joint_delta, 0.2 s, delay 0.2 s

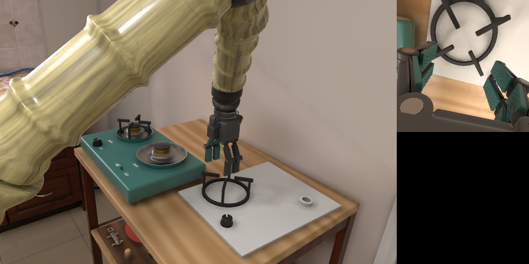R joints 138 28 22 103 -47 -52 54, 745 -256 129, -1 0 -100, -35 -94 1, 83. Torso joints 648. Camera 19 -689 602, 74 53 -40, 60 -80 3

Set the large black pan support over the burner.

R492496502484504494492500
